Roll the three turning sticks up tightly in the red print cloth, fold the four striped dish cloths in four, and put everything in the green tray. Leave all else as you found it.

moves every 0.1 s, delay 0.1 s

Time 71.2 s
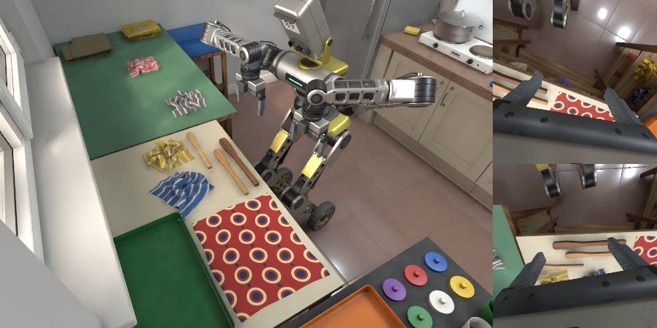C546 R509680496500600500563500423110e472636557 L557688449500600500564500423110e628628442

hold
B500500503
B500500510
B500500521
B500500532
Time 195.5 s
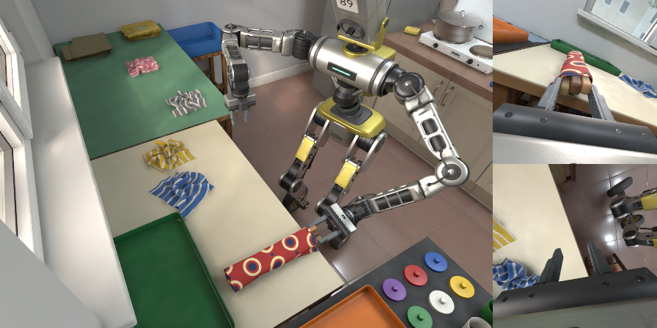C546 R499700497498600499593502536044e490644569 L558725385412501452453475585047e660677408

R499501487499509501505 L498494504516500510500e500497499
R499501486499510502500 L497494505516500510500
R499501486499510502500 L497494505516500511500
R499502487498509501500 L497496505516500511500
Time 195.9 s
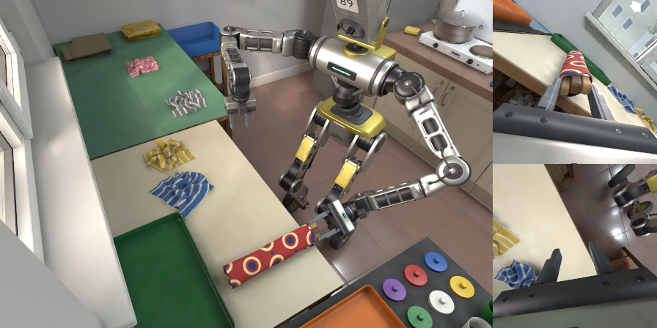C546 R498701491496600498597504522049e489644563 L557723387412501452458449575047e660676408

R499501488498509501504 L497497505515500510500
R498501488498509501500 L496498507515500510500
R498501488498509501500 L495498508515500510500
R498501489498509501500 L495499510516500510500
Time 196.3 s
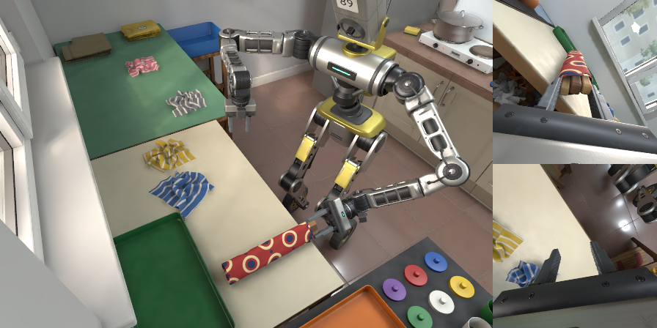C546 R498701486494600496599506509053e488645559 L556723390412501452466428560047e660677408

R497501489498509501505 L494499511516500510500
R497501488498509501500 L493499512516500511500
R497501488498509501500 L492498513515500511500
R497501488498509501500 L493498514515500510500e493505500
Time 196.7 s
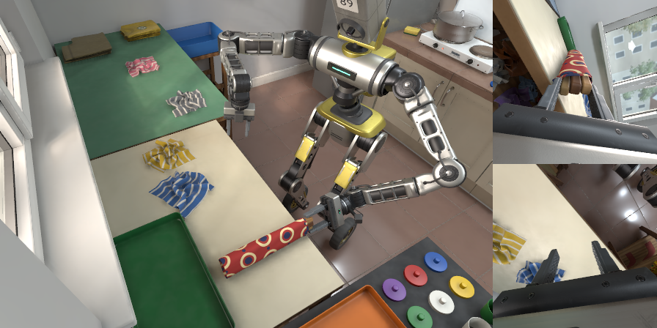C546 R496702481492600494600508495058e488645555 L553723395412501452477411540047e659680409

R497501488498509501504 L492499514515500510500
R497501487498509501500 L491499515516501510500
R496501487498509501500 L492498515516500510500
R497501487499510501500e500497488 L492498516516500510500
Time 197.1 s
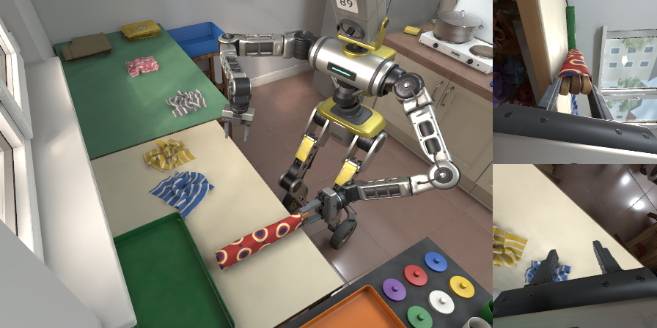C546 R495702475490599493598509481062e488646550 L550722401412501452489402516047e656683410

R497501487499510501504 L491499517515500511500
R497501486498509501500 L491499516515500511500
R497502487498509501500 L491499516516500510500
R498501486498509501500 L491499515516500510500
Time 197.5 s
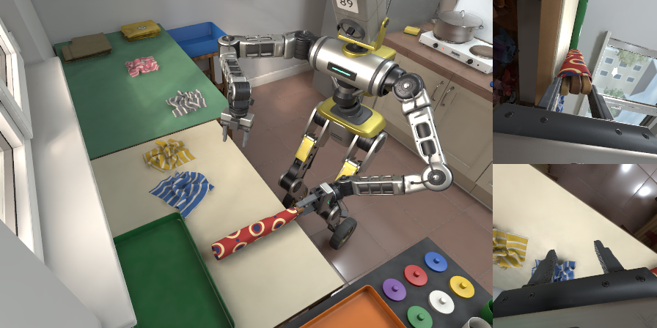C546 R493703469487599492594509467066e488646545 L546722408412501452503400492047e653687412

R498501485498509501504 L492499515515500510500
R498501485498509501500 L492499514515500510500
R498501484498509501500 L492499514516500510500
R499502483497509501500 L492499515516500511500e491508505
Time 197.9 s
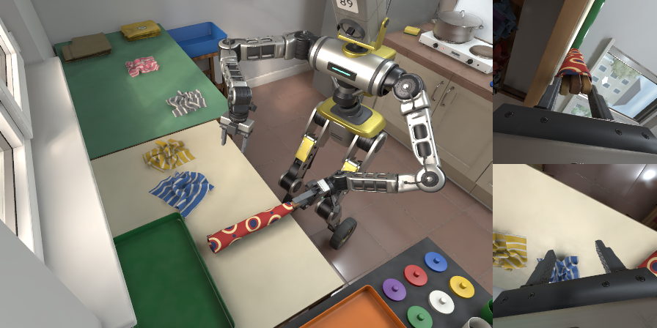C546 R493703463485599492589510455070e489646539 L542722414413501452516407468047e651691415

R499502482497510501500 L492500515515500511500
R500502480497510500500 L491499516515500510500
R500502479497510500503 L491500516516500510500
R500502478497510500500 L491500517516501510500
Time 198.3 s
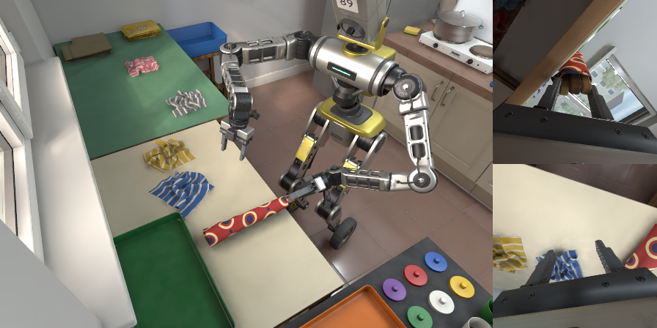C546 R492704454483598490581508442073e491647531 L539723421413501451528420447047e647695418

R500502477497510501500 L491500516515500510500
R501502477497510501500 L491500516515500510500
R501502477497510501500 L491500515516500511500
R502502478497510500500 L492500514516500511500
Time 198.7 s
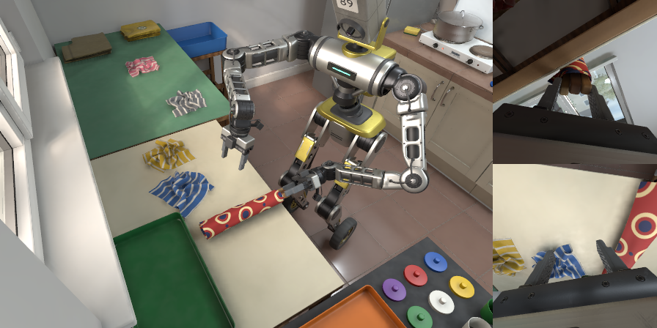C546 R492705445481597489571506430073e494649522 L535723428412501452538440430047e644700422

R502503478497510500503 L493501513516500510500e492508508
R502503479497510501500 L494501511515500510500e493506506
R503503480497509501500 L495500509515500510500
R504504481498508500500 L497501507514500509500
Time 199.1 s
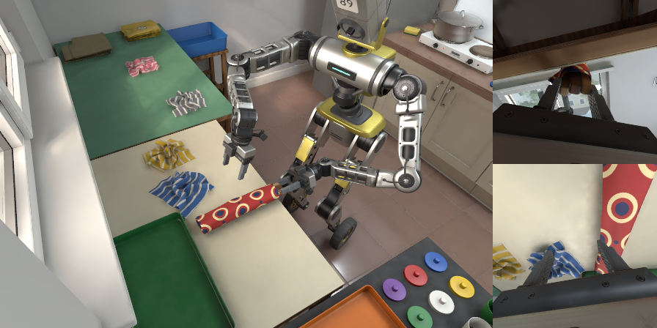C546 R493707435478597488560503420076e499650514 L532724432413501452545464418047e641703425

R504504482498507500500e511498484 L497501506512500508500
R505505482498505500500e512499482 L497502504509500506500
R506505482499503500500 L498502504507500505500
R506506482499502500500 L499503503506500505500
